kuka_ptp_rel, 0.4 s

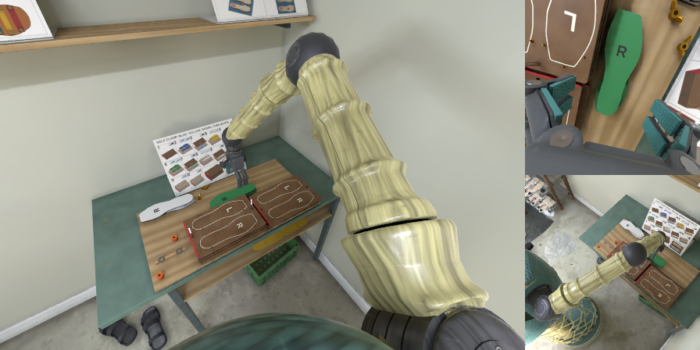R joints 113 17 18 80 -36 -42 -75, 863 -254 130, -1 0 -100, 99 11 -1, 112. Torso joints 790. Base. Camera 126 -37 844, 67 -32 -68, -43 -90 0

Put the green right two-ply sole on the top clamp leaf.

PTP_REL {A1 -0.60, A2 0.01, A3 0.09, A4 -0.35, A5 -0.04, A6 0.32, A7 -0.27}
GRIP(112.0)
